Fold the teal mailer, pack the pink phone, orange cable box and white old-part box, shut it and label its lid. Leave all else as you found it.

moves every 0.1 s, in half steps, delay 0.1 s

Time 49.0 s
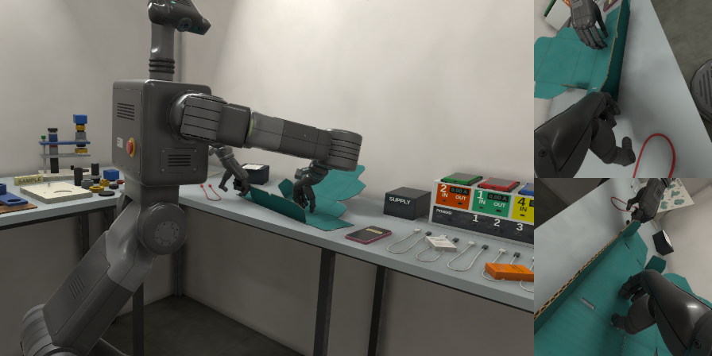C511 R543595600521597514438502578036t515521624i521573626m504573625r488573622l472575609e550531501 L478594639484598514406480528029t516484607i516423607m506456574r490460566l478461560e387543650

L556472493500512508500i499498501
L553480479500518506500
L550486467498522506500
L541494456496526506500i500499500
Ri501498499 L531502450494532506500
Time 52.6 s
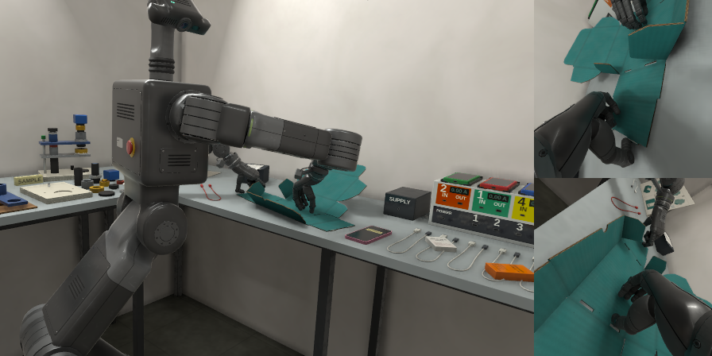C511 R543595600521597514438502578034t515521624i521568625m504573625r488573622l472575609e550531501 L493599661511597521402508516030t514485607i516423607m506456574r490460566l478461560e388549647

Ri501503501 L491500514
Ri501504501 L494504508
L502506496
Ri501504500 L511504487t499500500
Ri501505500 L515502481500500500500
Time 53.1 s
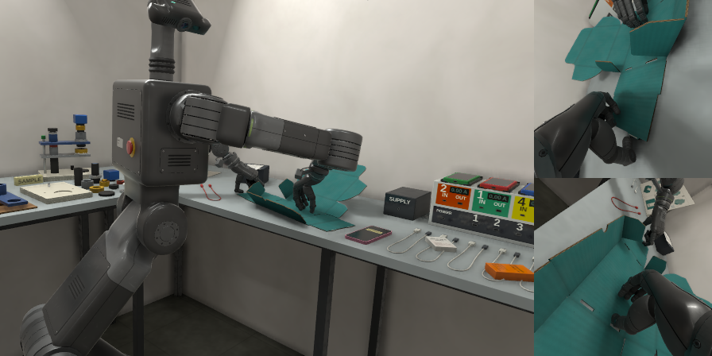C511 R543595600521597514438502578035t515521624i521570625m504573625r488573622l472575609e550531501 L492599662512597521402508516029t517484607i516423607m506456574r490460566l478461560e387548648

L511494487
Ri501505501 L509482490
Ri501506502 L509464490
L511448485t503499499
Ri501507502 L517438479t503498498
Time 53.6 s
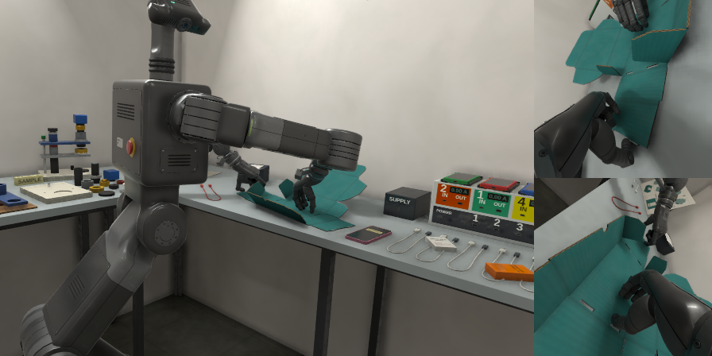C511 R543595600521597514438503578035t515521624i521570624m504573625r488573622l472575609e550531501 L494596660511597521402508516031t513485608i516423607m506456574r490460566l478461560e388548648

Ri501508502 L522436473t504498498
L524438469
L524440467t504498498
Ri502508502 L528444464t504499499
Ri502508502 L530450460
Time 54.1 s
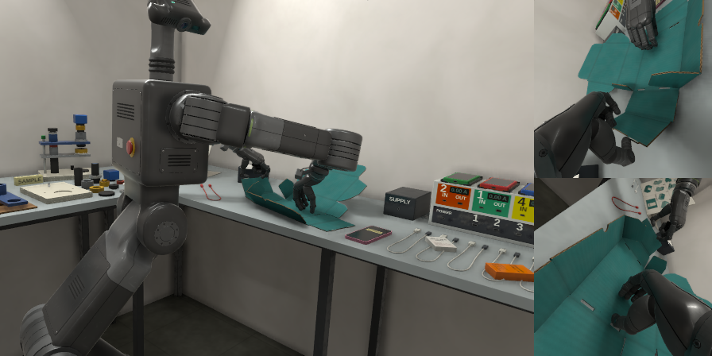C511 R544595600521597514438503578036t515521624i521571625m504573625r488573622l472575609e550531501 L498581655512597521402508516028t516483607i516423607m506456574r490460566l478461560e392546650

Ri502509502 L533454456
L533458454t501501499
L535464452500502500500t501502500
L535472454498506500500t500502500
Ri501510501 L529484456494518498500
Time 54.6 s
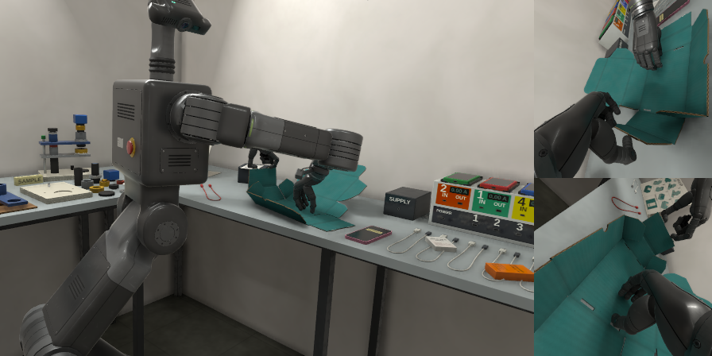C511 R544595600521597514438503578036t515521624i521571625m504573625r488573622l472575609e550531501 L506570644512597521402508516028t518483606i516423607m506456574r490460566l478461560e403547651

L520496461492530498500
L516500465490536497500
L516502467490536497500t499501499
L520502461490530497500
Ri502510502 L527504455492522500500
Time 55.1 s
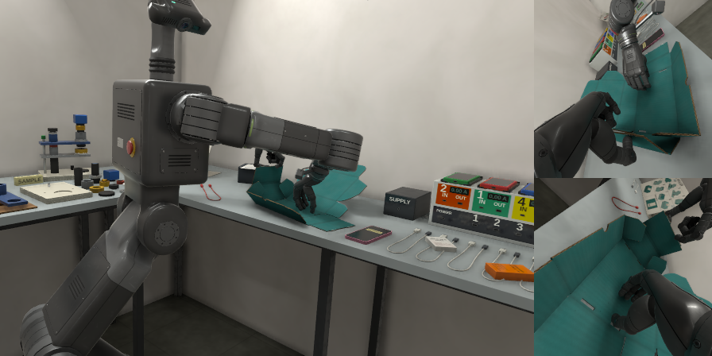C511 R544595600521597514437503578036t515521624i521572625m504573625r488573622l472575609e550531501 L511568633517598511409512539029t517484607i516423607m506456574r490460566l478461560e410549650

L535508450496512500500t500501500
Ri502511502 L539510448
L530510462
L515508483
L491498514
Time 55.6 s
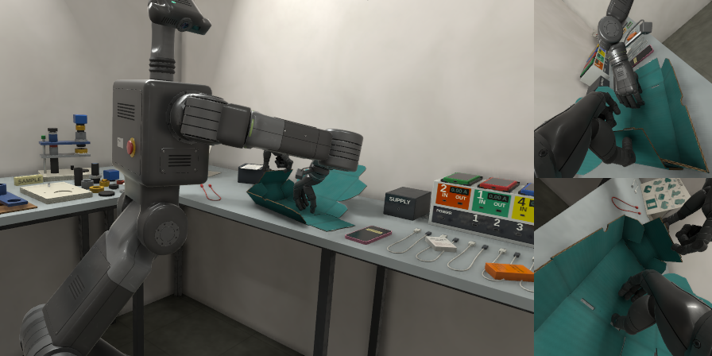C511 R544595600521597514438502578036t515521624i521572626m504573625r488573622l472575609e550531501 L518570622519598506414514549030t516484607i516423607m506456574r490460566l478461560e419552648

L470490542
L459492558t499501499
Ri501511501 L459500560
L461506558
L461512556t500500499
